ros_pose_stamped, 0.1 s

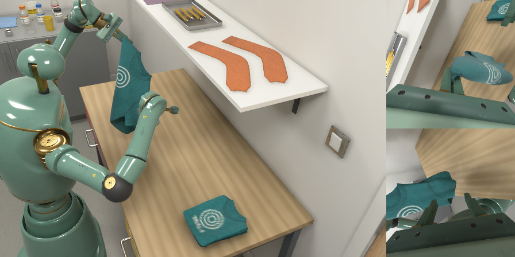R 457 -184 344, 10 70 -70, -6 -70 -71, 65. L 468 77 529, 71 -24 -67, -71 -24 -66, 3. Base. Camera 163 -1237 1142, 33 71 -62, 92 -40 3
right_pose: {position: {x: 0.4567, y: -0.1840, z: 0.3444}, orientation: {x: -0.921, y: 0.045, z: -0.036, w: 0.384}}
right_gripper: {position: 0.0648}
left_pose: {position: {x: 0.4680, y: 0.0774, z: 0.5294}, orientation: {x: -0.691, y: 0.597, z: -0.380, w: 0.152}}
left_gripper: {position: 0.0025}
base: {forward: 0.0000, left: 0.0000, turn_left: 0.000}

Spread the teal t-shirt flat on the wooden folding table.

right_pose: {position: {x: 0.4548, y: -0.2008, z: 0.3448}, orientation: {x: -0.911, y: 0.129, z: 0.021, w: 0.391}}
left_pose: {position: {x: 0.4680, y: 0.0773, z: 0.5296}, orientation: {x: -0.691, y: 0.596, z: -0.380, w: 0.153}}
left_gripper: {position: 0.0000}
base: {forward: -0.0002, left: 0.0000, turn_left: 0.000}
